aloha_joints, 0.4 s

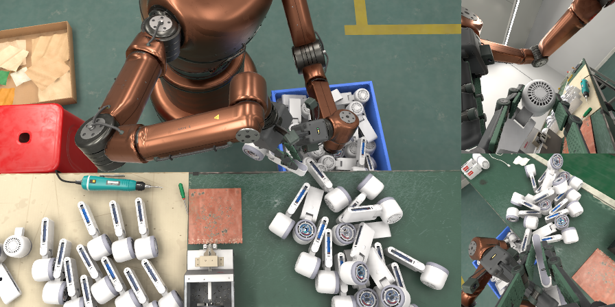R joints 112 88 -60 105 -82 85 32, 648 -247 242, 50 13 -86, 26 -97 0, 15. L joints 65 -4 -18 69 -63 73 -145, 552 -262 193, -44 -85 29, -40 -11 -91, 59. Torso joints 136. Camera 759 -573 1293, -21 21 -96, 71 70 -1
[1.130, -0.068, -0.316, 1.203, -1.097, 1.279, -2.534, 0.43, 1.960, 1.538, -1.049, 1.833, -1.431, 1.489, 0.555, 0.11, 0.136]

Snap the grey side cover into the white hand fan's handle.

[1.133, -0.068, -0.316, 1.203, -1.098, 1.280, -2.536, 0.36, 1.959, 1.539, -1.049, 1.835, -1.431, 1.488, 0.557, 0.22, 0.136]
